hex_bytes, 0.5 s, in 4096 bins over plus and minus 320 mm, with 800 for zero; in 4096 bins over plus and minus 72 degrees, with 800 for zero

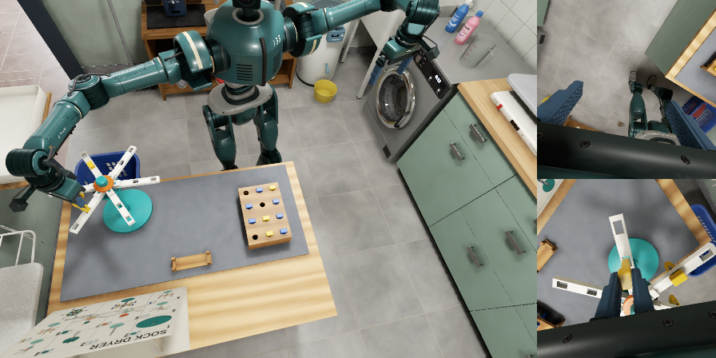R -491 784 340, 1 100 0, -95 1 32, 15. L 426 608 735, 0 100 0, -87 0 -49, 110. Base. Camera 1070, 6 87 49, 100 -7 0

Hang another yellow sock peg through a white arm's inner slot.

8018028F4800800800FFF800800800800800800000800800800
